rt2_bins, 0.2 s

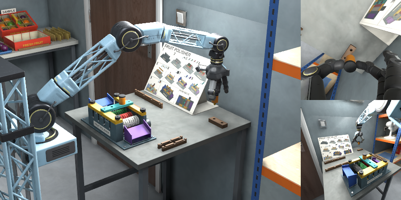R 889 -240 138, 0 -1 -100, 88 48 -1, 27, tips 0 -28 157, 30 101 174, 0 22 160, -30 106 172. Base. Camera -761 -1801 1104, 57 72 -40, 78 -62 0

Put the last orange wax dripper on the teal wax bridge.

0 110 132 142 128 127 139 235 128 128 128 128 128 128 128 128 128 128 129 127 128 128 128
